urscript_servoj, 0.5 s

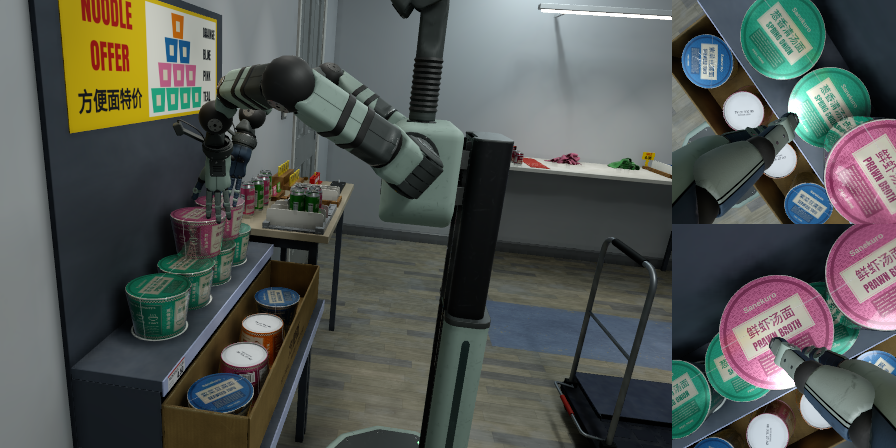R joints 125 18 61 94 43 -26 74, 521 29 493, -2 86 -52, 28 -49 -82, 36, tips 57 74 73, 28 118 84, 4 127 88, -19 120 84. L joints 126 33 61 97 52 -33 91, 524 79 499, 24 -83 -50, 18 -47 86, 35, tips 58 -74 73, 28 -116 87, 5 -127 88, -19 -119 84. Torso joints 791. Base. Camera 108 1176 773, 10 -95 -29, -99 -13 7
servoj([2.1738, 0.3090, 1.0619, 1.6336, 0.7474, -0.4580, 1.2965]) # right
rq_move(141) # right
set_thumb([0.057, 0.074, 0.073]) # right
set_index([0.028, 0.118, 0.084]) # right
set_middle([0.004, 0.127, 0.088]) # right
set_ring([-0.019, 0.120, 0.084]) # right
servoj([2.1992, 0.5701, 1.0650, 1.6951, 0.9130, -0.5723, 1.5874]) # left
rq_move(144) # left
set_thumb([0.058, -0.074, 0.073]) # left
set_index([0.028, -0.116, 0.087]) # left
set_middle([0.005, -0.127, 0.088]) # left
set_ring([-0.019, -0.119, 0.084]) # left
set_torso([0.791])
set_base([0.000, 0.000, 0.0000])

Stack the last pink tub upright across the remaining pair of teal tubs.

servoj([2.0006, 0.2291, 1.1486, 1.6736, 0.8047, -0.3911, 1.6602]) # right
rq_move(139) # right
set_thumb([0.057, 0.075, 0.072]) # right
set_index([0.029, 0.119, 0.083]) # right
set_middle([0.004, 0.127, 0.089]) # right
set_ring([-0.018, 0.120, 0.083]) # right
servoj([2.1152, 0.7006, 1.0046, 1.8755, 0.8798, -0.4546, 1.3984]) # left
set_thumb([0.058, -0.074, 0.072]) # left
set_index([0.028, -0.118, 0.083]) # left
set_middle([0.005, -0.127, 0.089]) # left
set_base([0.000, 0.000, 0.0004])
